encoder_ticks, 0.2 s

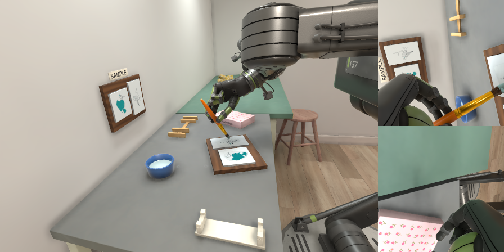R joints 69 91 -71 114 -64 80 -10, 362 -342 120, 50 64 -59, -71 -8 -70, 8, tips 15 30 125, 16 63 125, 7 44 75, -10 40 66, -22 39 59. L joints 93 -2 -106 104 36 -109 53, 465 -15 124, 43 70 -57, -85 52 0, 8, tips 16 -34 124, 25 -56 125, 6 -58 125, -10 -43 56, -22 -42 51. Torso joints 282. Base. Camera 433 568 341, 18 -91 -38, -98 -15 -11
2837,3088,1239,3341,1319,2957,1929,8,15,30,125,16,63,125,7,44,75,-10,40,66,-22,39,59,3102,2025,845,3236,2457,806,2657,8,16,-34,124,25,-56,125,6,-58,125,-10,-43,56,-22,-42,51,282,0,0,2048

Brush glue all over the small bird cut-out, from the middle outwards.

2837,3087,1239,3341,1319,2956,1929,9,15,30,124,15,64,125,6,44,75,-10,40,66,-21,39,59,3074,2025,849,3231,2430,798,2648,0,18,-51,119,22,-48,122,6,-50,121,-10,-43,56,-22,-42,51,282,0,0,2048
